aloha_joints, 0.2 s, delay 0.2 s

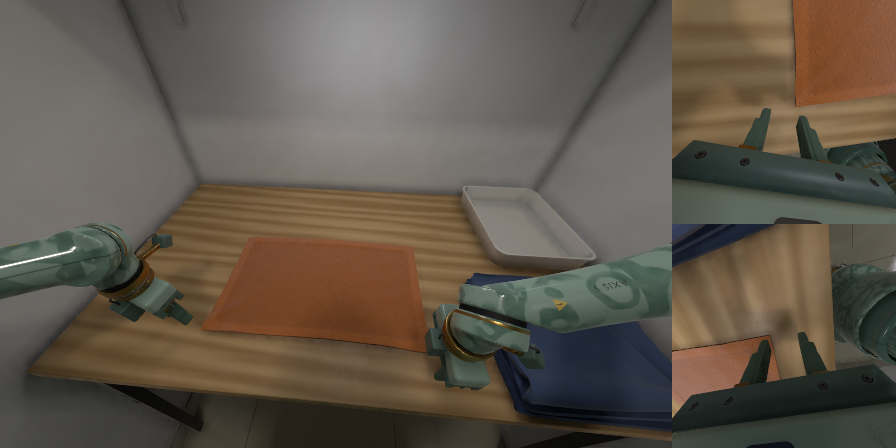R joints 107 42 -124 133 -136 78 -14, 365 -170 822, 10 0 -99, -99 1 -10, 39. L joints 91 81 -99 124 101 -80 49, 403 347 847, 10 -10 -99, -32 -94 7, 37. Torso joints 266. Base. Head 5 41. Camera 180 7 1309, 75 6 -66, 8 -100 0
[1.592, 1.406, -1.721, 2.162, 1.771, -1.399, 0.853, 0.34, 1.867, 0.725, -2.161, 2.329, -2.376, 1.359, -0.249, 0.35, 0.266, 0.000, 0.000, 0.000, 0.079, 0.721]

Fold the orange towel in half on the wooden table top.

[1.597, 1.406, -1.696, 2.179, 1.803, -1.459, 0.624, 0.36, 1.899, 0.743, -2.150, 2.342, -2.341, 1.369, -0.278, 0.35, 0.266, 0.000, 0.000, 0.000, 0.079, 0.721]
